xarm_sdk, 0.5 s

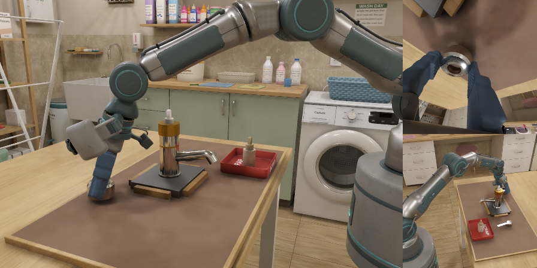R 597 558 45, 23 21 -95, -67 74 0, 57. Camera 49 972 354, 54 -80 -26, -83 -56 1
arm.set_servo_cartesian([596.7, 558.2, 45.4, 179.7, 18.2, -137.9])
arm.set_gripper_position(541)

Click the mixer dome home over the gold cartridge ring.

arm.set_servo_cartesian([582.4, 518.1, 141.8, 179.8, 18.5, -143.9])
arm.set_gripper_position(451)
